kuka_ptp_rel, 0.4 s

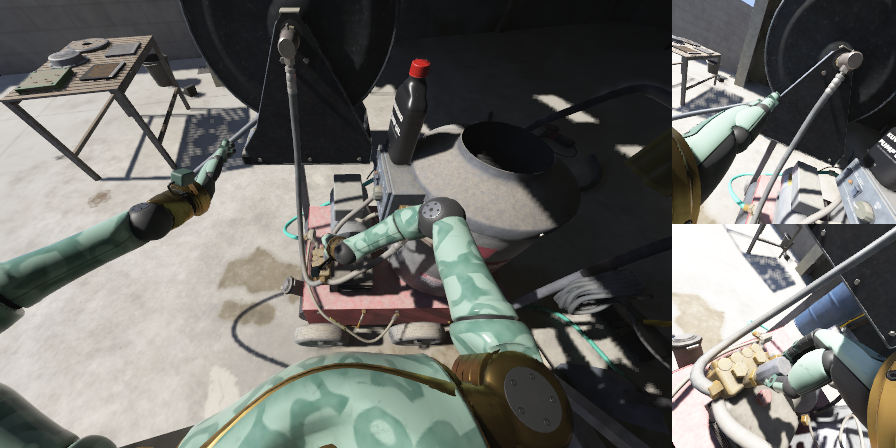R joints 93 18 44 96 36 47 -69, 447 -79 627, 0 0 -100, 100 8 0, 18, tips 17 24 104, 15 58 105, 3 52 104. L joints 118 48 59 103 28 12 -21, 520 63 933, 25 -91 -34, -97 -26 0, 24, tips 47 -87 62, 22 -120 81, 3 -129 86. Torso joints 519. Head -14 54. Camera 126 -17 1249, 56 -14 -82, -25 -97 0

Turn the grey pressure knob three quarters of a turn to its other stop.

R: PTP_REL {A1 4.04, A2 1.28, A3 -10.28, A4 -9.70, A5 -10.55, A6 -38.27, A7 -19.23}
R: GRIP(3.4)
R: SET_thumb({thumb_x -2.5, thumb_y 0.2, thumb_z -0.7})
